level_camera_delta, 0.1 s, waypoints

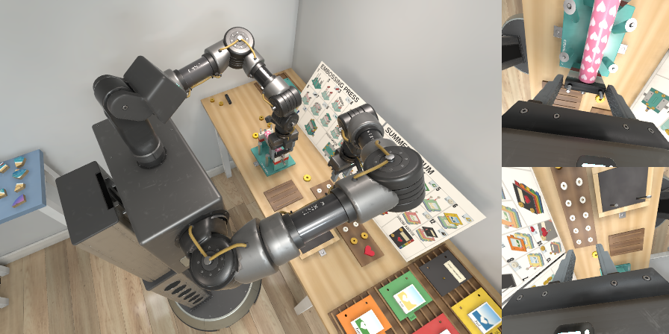R 286 817 486, 0 100 0, -90 0 -43, 40. L 96 902 654, 0 100 0, 90 0 44, 80. Base. Camera 1027, -3 84 54, 100 4 0

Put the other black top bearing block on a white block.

R500499501500500500500 L490460520500500500500 B500500501
